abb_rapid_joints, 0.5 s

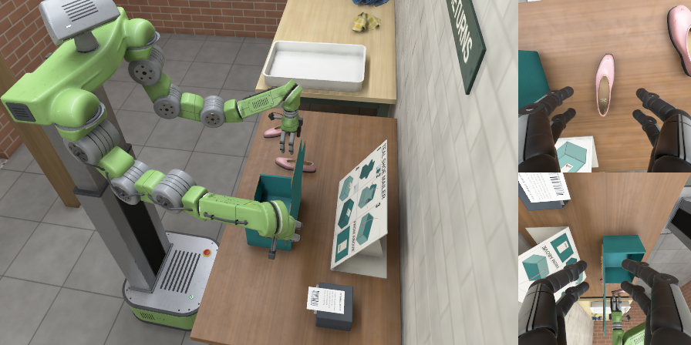R joints 16 39 53 15 149 149 -67, 633 -241 299, 0 47 -88, -100 0 0, 49, tips 18 -33 147, 18 33 147, -18 33 147, -18 -33 147. L joints 13 13 44 53 125 142 15, 567 310 144, 0 0 -100, 11 99 0, 90, tips 18 53 147, 18 -53 147, -18 -53 147, -18 53 147. Torso joints 765. Base. Camera 780 -924 1305, -19 66 -73, 97 22 -6
T_ROB_R: MoveAbsJ [16.2,39.2,53.3,15.1,148.8,148.6,-66.8], vmax, fine, tool0;
T_ROB_R: g_MoveTo 49.4;
T_ROB_R: Set_thumb [18.4,-32.7,146.5];
T_ROB_R: Set_index [18.4,32.6,146.8];
T_ROB_R: Set_middle [-18.4,32.6,146.8];
T_ROB_R: Set_ring [-18.4,-32.6,146.8];
T_ROB_L: MoveAbsJ [13.3,13.3,43.5,53.1,124.8,142.0,15.3], vmax, fine, tool0;
T_ROB_L: g_MoveTo 90.1;
T_ROB_L: Set_thumb [18.4,53.1,146.6];
T_ROB_L: Set_index [18.4,-53.0,146.6];
T_ROB_L: Set_middle [-18.4,-53.0,146.6];
T_ROB_L: Set_ring [-18.4,53.0,146.5];
Set_torso [764.8];
Set_base [0.0,0.0,0.0];

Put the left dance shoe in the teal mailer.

T_ROB_R: MoveAbsJ [16.2,39.1,53.3,15.2,148.8,148.5,-66.7], vmax, fine, tool0;
T_ROB_R: g_MoveTo 49.7;
T_ROB_R: Set_index [18.4,32.9,146.8];
T_ROB_R: Set_middle [-18.4,32.9,146.8];
T_ROB_R: Set_ring [-18.4,-33.0,146.8];
T_ROB_L: MoveAbsJ [12.7,18.7,28.4,53.1,136.4,124.3,24.7], vmax, fine, tool0;
T_ROB_L: g_MoveTo 71.0;
T_ROB_L: Set_thumb [18.4,43.3,146.6];
T_ROB_L: Set_index [18.4,-43.5,146.5];
T_ROB_L: Set_middle [-18.4,-43.5,146.6];
T_ROB_L: Set_ring [-18.4,43.5,146.5];
Set_base [0.1,0.0,0.0];
